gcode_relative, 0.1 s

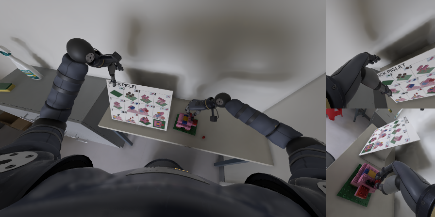R 469 -144 885, 2 2 -100, 26 97 2, 7, tips 14 34 124, 24 55 125, 6 58 125, -10 43 56, -22 41 51. L 535 282 1110, 0 0 -100, -100 0 0, 96, tips 15 12 123, 21 -106 124, 4 -106 125, -13 -107 122, -28 -104 102. Base. Camera 118 6 1507, 52 5 -85, 9 -100 0

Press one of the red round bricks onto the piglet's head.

T1 G91 G1 X-0.1 Y0.0 Z-1.0 A0.0 B0.0 C0.0 S0.0
T1 M100 (index) 0.0 -1.0 0.0
